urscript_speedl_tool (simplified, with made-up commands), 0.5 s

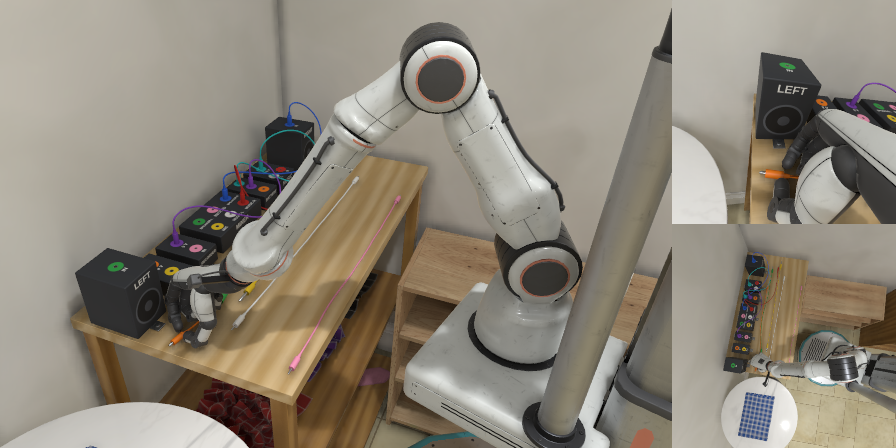R -294 780 784, -28 93 -23, -66 -1 75, 6, tips 25 47 154, 25 86 157, 9 61 104, -14 57 92, -31 56 81. Base. Camera 1620, 0 55 84, 100 -1 0

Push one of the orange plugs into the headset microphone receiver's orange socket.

speedl(in_tool([0.018, -0.004, 0.008, 0.00, 0.00, 0.00]), a=5)
rq_move(244)
set_thumb([0.000, 0.000, 0.000])
set_index([0.000, 0.000, 0.000])
set_middle([0.000, 0.000, 0.000])
set_ring([0.000, 0.002, 0.003])
set_little([0.001, -0.002, 0.007])
set_base([0.000, 0.000, 0.000])
